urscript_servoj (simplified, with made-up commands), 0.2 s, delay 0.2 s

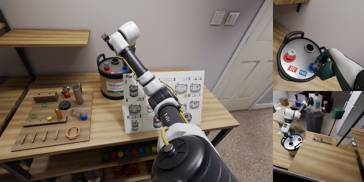R joints 41 53 88 24 -99 38, 488 -612 233, -1 -1 -100, 62 -78 0, 18, tips 15 30 124, 24 63 126, 6 62 125, -10 43 56, -22 42 51. Torso joints 282. Base. Head -56 38. Camera 82 -77 609, 38 -65 -65, -83 -56 7
servoj([0.7206, 0.9319, 1.5371, 0.4167, -1.7208, 0.6692])
rq_move(207)
set_thumb([0.015, 0.030, 0.124])
set_index([0.024, 0.063, 0.126])
set_middle([0.006, 0.062, 0.125])
set_ring([-0.010, 0.043, 0.056])
set_little([-0.022, 0.042, 0.051])
set_torso([0.282])
set_base([0.000, 0.000, 0.0000])
set_head([-0.9786, 0.6627])

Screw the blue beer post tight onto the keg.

servoj([0.6691, 1.1644, 1.4361, 1.1179, -1.4624, -0.0619])
rq_move(196)
set_thumb([0.014, 0.028, 0.124])
set_index([0.024, 0.066, 0.125])
set_middle([0.006, 0.066, 0.125])
set_ring([-0.010, 0.040, 0.060])
set_little([-0.021, 0.040, 0.056])
set_base([0.000, 0.000, -0.0001])
